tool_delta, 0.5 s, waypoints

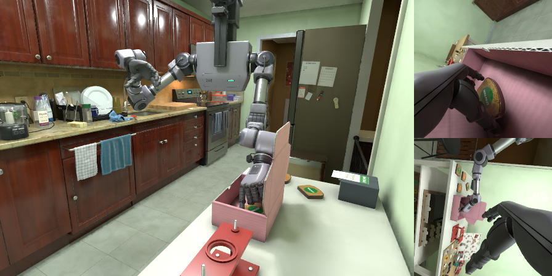R -257 19 922, 5 53 -85, 100 0 6, 96, tips 15 -12 123, 26 105 124, 5 106 125, -16 106 122, -40 102 103. L 159 381 636, 19 94 -29, 75 5 66, 71, tips 15 11 123, 26 -104 125, 5 -44 69, -11 -40 62, -27 -38 55. Base. Camera 404, 0 24 97, 100 -2 0

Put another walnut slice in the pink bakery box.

R500500500r500500500 L489498464t500501500i500500500m500501506r500500504l500501504 B500500500
